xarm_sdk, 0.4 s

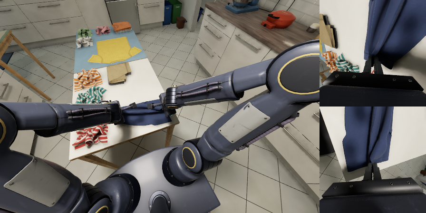R 358 -188 886, 42 -2 -91, 91 -4 42, 4. L 434 52 867, 53 -2 -85, -84 4 -53, 7. Base. Head -23 57. Camera 37 -28 1441, 51 -21 -84, -39 -92 0
right.set_servo_cartesian([357.7, -188.4, 885.7, 155.3, 0.2, 87.2])
right.set_gripper_position(27)
left.set_servo_cartesian([434.1, 52.4, 867.0, -147.7, 0.0, -92.5])
left.set_gripper_position(55)
base.move(0.0, 0.0, 0.0)
head.move(-22.8, 56.6)

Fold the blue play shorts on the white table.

right.set_servo_cartesian([356.0, -189.5, 867.5, 151.5, 0.6, 87.2])
right.set_gripper_position(0)
left.set_servo_cartesian([434.9, 53.1, 860.4, -144.4, 0.2, -92.7])
left.set_gripper_position(33)
base.move(-0.1, 0.0, 0.0)
